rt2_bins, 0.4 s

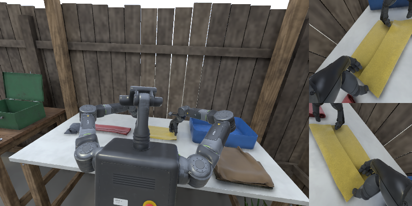R 615 -140 37, -23 0 -97, 86 46 -20, 55, tips 15 12 124, 21 82 126, 4 82 125, -13 82 121, -27 84 110. L 626 132 36, -23 0 -97, -86 48 20, 54, tips 15 -12 125, 21 -81 125, 4 -81 125, -12 -82 122, -27 -84 109. Base. Camera -367 -99 641, 93 11 -35, 13 -99 4

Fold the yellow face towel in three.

0 128 128 129 128 125 128 109 128 128 128 128 128 128 128 128 128 128 128 128 128 128 128 128 128 129 128 125 128 110 128 128 128 128 128 128 128 128 128 128 128 128 128 128 128 128 128 128
